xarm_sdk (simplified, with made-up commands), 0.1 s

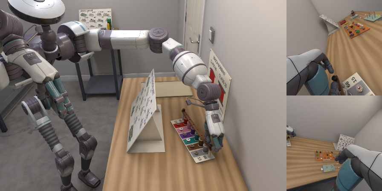R 637 -292 1270, 0 0 -100, 100 0 0, 119, tips 21 -14 152, 30 130 154, 6 130 155. L 966 217 878, 5 -4 -100, -78 63 -6, 16, tips 24 -33 133, 26 -84 135, 9 -55 87. Base. Camera 1231 -547 1643, -56 64 -53, 77 64 -4
right.set_servo_cartesian([636.5, -291.6, 1269.6, 179.9, -0.3, 90.0])
right.set_gripper_position(850)
right.move_thumb(21.3, -13.6, 151.9)
right.move_index(30.0, 129.6, 153.6)
right.move_middle(5.7, 130.3, 154.5)
left.set_servo_cartesian([966.1, 216.7, 878.0, -176.3, 0.0, -129.0])
left.set_gripper_position(116)
left.move_thumb(24.0, -33.0, 133.0)
left.move_index(25.5, -84.0, 135.2)
left.move_middle(9.0, -55.2, 86.7)
base.move(0.0, 0.0, 0.0)

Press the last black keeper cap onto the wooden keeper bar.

right.set_servo_cartesian([636.6, -291.6, 1269.4, 179.9, -0.3, 90.0])
right.move_index(30.0, 129.5, 153.6)
right.move_middle(5.7, 130.2, 154.5)
left.set_servo_cartesian([966.2, 216.7, 878.1, -176.3, 0.0, -129.0])
left.set_gripper_position(119)
left.move_thumb(23.8, -32.7, 133.0)
left.move_index(25.9, -84.7, 135.1)
left.move_middle(8.0, -54.2, 92.7)
base.move(0.1, 0.0, 0.0)
